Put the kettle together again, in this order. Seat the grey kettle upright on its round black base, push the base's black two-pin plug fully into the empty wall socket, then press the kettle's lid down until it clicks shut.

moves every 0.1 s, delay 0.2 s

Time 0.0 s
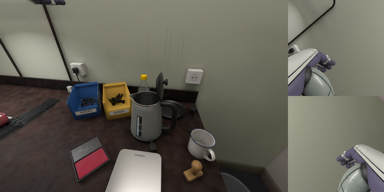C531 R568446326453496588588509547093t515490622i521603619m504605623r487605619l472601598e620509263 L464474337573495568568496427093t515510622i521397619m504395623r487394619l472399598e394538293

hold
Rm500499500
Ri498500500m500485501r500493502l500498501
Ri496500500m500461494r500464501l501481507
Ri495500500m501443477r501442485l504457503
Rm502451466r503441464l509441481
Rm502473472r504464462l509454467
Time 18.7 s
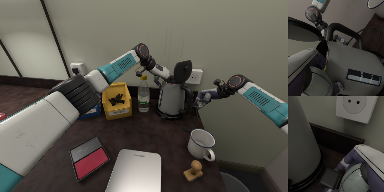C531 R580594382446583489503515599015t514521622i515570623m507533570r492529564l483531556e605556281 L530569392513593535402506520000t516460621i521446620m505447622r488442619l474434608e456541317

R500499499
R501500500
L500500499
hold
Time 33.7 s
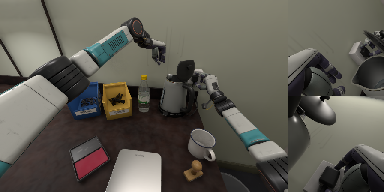C531 R583564406469514594494401512025t514517622i515577623m506536587r491532578l481532571e591576281 L527537402527594520425534443015t515467622i521438623m504438623r488438619l472436608e452529318

R498496471t501499500 L506496459500495500500t500495500m500505500r500504500l500506499
R502496465 L508497454500494500500t500496500i500502500m500505500r500504500l500506499
R506494460500499499500 L507497452500494500500t500496500i500504499m500505500r500504500e475498495
R511492458 L507497452499494500500t500496500i500505499r500504500l500501500
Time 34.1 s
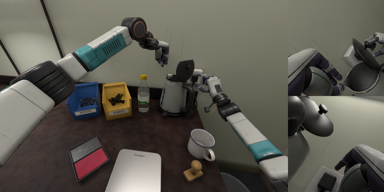C531 R583563397469514594494401513028t515515622i515580623m506536587r491532578l481532571e596583272 L529536388526594523429534438003t515461622i521442622m504445623r488443619l472444607e442532317

R516491458500499500500 L508496453499494500500t500496500i500504499r500504500
R517492465 L512497458499494500500t501489495i499505498m500504498
R515493474 L518497467500495500500t504474486i499513495m501508496l500501500
R510495484 L526497480500496500500t505470482i499516493m501509495
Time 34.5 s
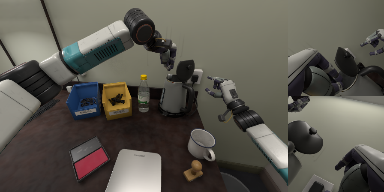C531 R588560379468515594493401513028t515515622i515580623m506536587r491532578l481532571e607588254 L533535367523594525435534432000t515457622i521446621m504448623r488448619l472446607e433531315

R504498493 L535497493499497500500t503480489i499512495m501506497
L540497500499497500500t502491496i500507498m500502499
R500499499 L541497503500497500500t501501499i502502499m500499500e541490503
R501500501 L538498508i501502499e538490501
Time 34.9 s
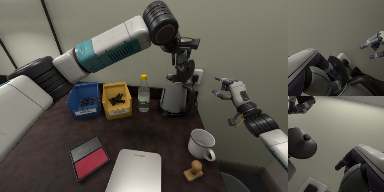C531 R592558373468515594493401513028t515515622i515580623m506536587r491532578l481532571e612588246 L545534361522594526440534428000t514453620i520445621m504450622r488449619l472447607e442529317

L532497511501498500500t500500499i501501499
R500500500 L519499516
L503499522
L492499527500500499500
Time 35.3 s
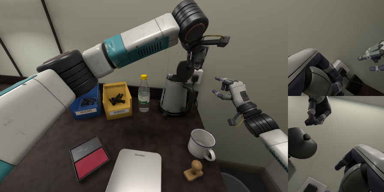C531 R592559373468515594493401513028t515515622i515580623m506536587r491532578l481532571e612588247 L561533365520594527442534426000t515456620i522445621m504449622r488449619l472447607e459525317

L489500528i499502500m500501500
L488502527t499503502i499491503m500500501
L488503526t499501502i499494502
L488506526t499501501i500498501
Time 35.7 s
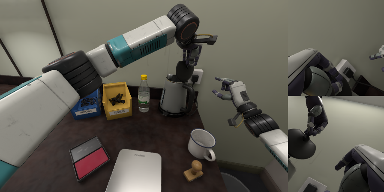C531 R592559373468515594493401513028t515515622i515580623m506536587r491532578l481532571e612588247 L558533376521594527443534425000t515456620i522445621m504450622r488449619l472447607e462525317

L489508524i500503499
R500499500 L489509521i500504499
L490511518
L492512515t498500501i500498501e498503500
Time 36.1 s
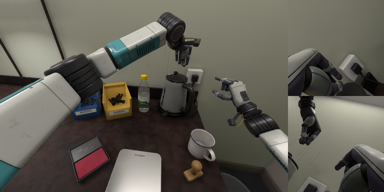C531 R592559373468515594493401513028t515515622i515580623m506536587r491532578l481532571e612588246 L553537388521594527443534425000t515457622i521442622m504449623r488449619l472447607e462527317

L493512512
L494511510t499500500i500499500
L496512508i500503499
L498509505
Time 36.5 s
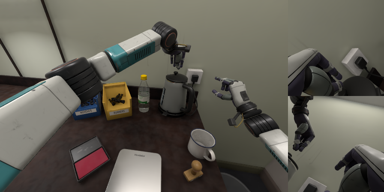C531 R592559373468515594493401513028t515515622i515580623m506536587r491532578l481532571e612588247 L549542394521594527443534425000t515456622i521440622m504449623r488449619l472447607e461529317

Li500498501
R500499500 L499500500
R499500500 L498499500i500498500
Li500502500
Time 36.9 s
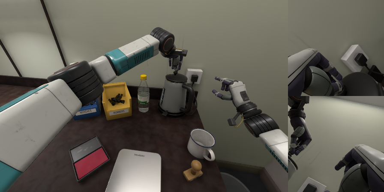C531 R592559373468515594493401513028t515515622i515580623m506536587r491532578l481532571e612588247 L549545396521594527443534425000t515456622i521441622m504449623r488449619l472447607e461531318

R499499500 Li500501500
Li500499500
L501500499i500501500
L502500499i500505499
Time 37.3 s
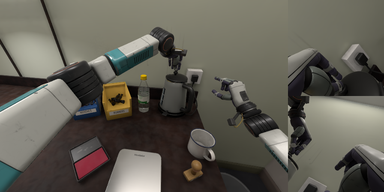C531 R592559373468515594493401513028t515515622i515580623m506536587r491532578l481532571e612588247 L548545397521594527443534425000t515456622i521441622m504449623r488449619l472447607e461531318

hold
Li500505499
Lt499498499i499502499m500501499
Lt499496498
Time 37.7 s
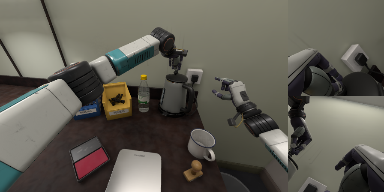C531 R592559373468515594493401513028t515515622i515580623m506536587r491532578l481532571e612588247 L549545396521594527443534425000t515457622i522446621m504449623r488449619l472447607e462531318

L500502500
L500504500
L500505499t500497499
L500506499t502482491i500510496m501506497
L500508500t505469480i499519492m501511494
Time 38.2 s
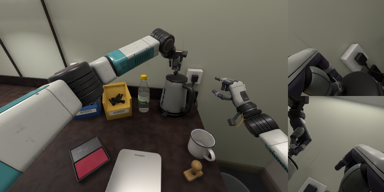C531 R592559373468514594493401513028t515515622i515580623m506536587r491532578l481532571e612588247 L549546396521594527443534425000t514455621i521445621m504449623r488449619l472447607e462532318

L500509501t507463472i498524488m501513492
L499511501t506468478i498521491m501513494r500504500l500503499
L499512500t505475483i498518492m501511495
L499513500t506474482i498519492m501509495r500499500l500499500
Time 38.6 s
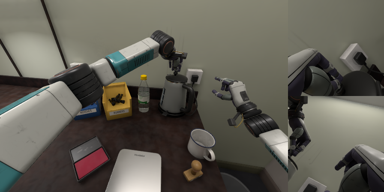C531 R592559373468514594493401513028t515515622i515580623m506536587r491532578l481532571e612588247 L549548397521594528443535426000t514450619i522446621m504450622r488449619l472447607e461533318

R500500500 L498515501t507472481i499520491m502510495
L497518502t508471480i500522491
L498520502t508471479m503511495
L498522503t506478485i499517493m503509496
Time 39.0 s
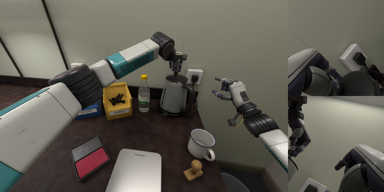C531 R592559373468514594493401513028t515515622i515580623m506536587r491532578l481532571e612588247 L550548396522593529443536427000t513449619i521445621m502449622r488450619l472447607e461534318

L499501502498500501500t503493496i499506498m502504499
Lt504488493i501509497m502505499
Lt502496498i504505499m501502500
R499498499 L499501498t500503500i501500500m500502500r500504500l500503499
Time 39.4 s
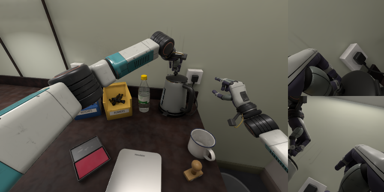C531 R592559373468515594493401513028t515515622i515580623m506536587r491532578l481532571e612588247 L549547396522593528442536426000t513451619i520445621m503449622r488449619l472447607e461533318

Lt500504501
hold
L499498500499499501500t499505501i501498501m500501500r499498500l500499501
L498491499t499515502i502490502m499490501r499490501l498491502
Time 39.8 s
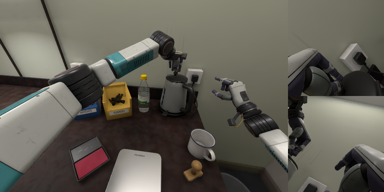C531 R592559373468515594493401513028t515515622i515580623m506536587r491532578l481532571e612588247 L549547396522593528442536426000t514453619i522445621m503449623r488452619l472450606e461533318

L497481497499500500500t499525502i501481502m499479501r499476501l500481502
L495474493t500525502i500482502m501477500r500479500l502480501
L491475486t501515500i498489500r501488499l501484500
L485479476m501494499r501493499l501491499
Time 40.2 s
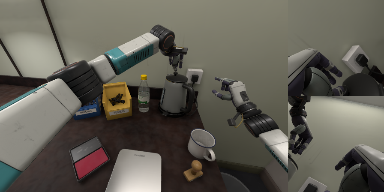C531 R592559373468514594493401513028t515515622i515580623m506536587r491532578l481532571e612588247 L548542395521594527443534426024t513471621i524431624m502434625r486436621l471436608e461531318

L479482469l500495499e465495499
L477484466i499500500e465495498
L480486470t501500501e471497497
L485490477m501500500r500499500e478497497
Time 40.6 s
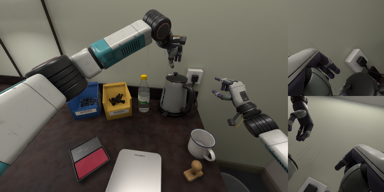C531 R592559373468514594493401513028t515515622i515580623m506536587r491532578l481532571e612588247 L541533384521594527443535426042t514481621i522424623m503425623r487425620l472423607e451528318

L490494485t501499501i500501500
Lm501500499
hold
Lt500499500
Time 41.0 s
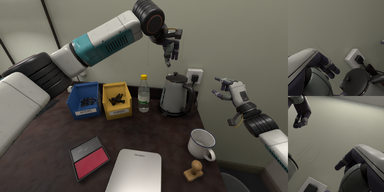C531 R592559373468515594493401513028t515515622i515580623m506536587r491532578l481532571e612588247 L535529376521594527443534426042t515481622i521424624m504425623r487424620l472423607e441526316

hold
R500500499 L500499499
R499500500 L499500500
hold
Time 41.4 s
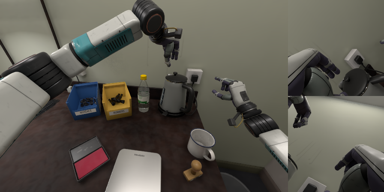C531 R592559373468514594493401513028t515515622i515580623m506536587r491532578l481532571e612588247 L535529376521594527443534425041t515480622i521424624m504425622r487424620l472423607e441526316

hold
R500500500
L500499499
R500499499 L500499499
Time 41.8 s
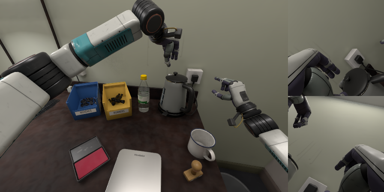C531 R592559373468515594493401513028t515515622i515580623m506536587r491532578l481532571e612588247 L535529376521594527443534425041t515480622i521425624m504425622r487424620l472423607e441526316

hold
hold
hold
hold
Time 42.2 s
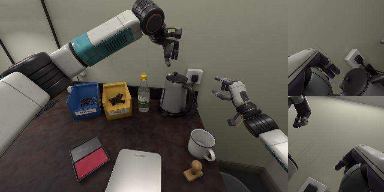C531 R592559373468514594493401513028t515515622i515580623m506536587r491532578l481532571e612588247 L535529376521594527443534425041t515480622i521425624m504425622r487424620l472423607e441526316

hold
hold
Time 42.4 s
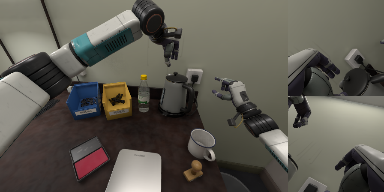C531 R592559373468515594493401513028t515515622i515580623m506536587r491532578l481532571e612588247 L535529376521594527443534425041t515480622i521425624m504425622r487424620l472423607e441526316

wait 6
R500499499 L500499499
hold
R501500500 L501500500
hold
hold
L500499500
hold
L499499499
done
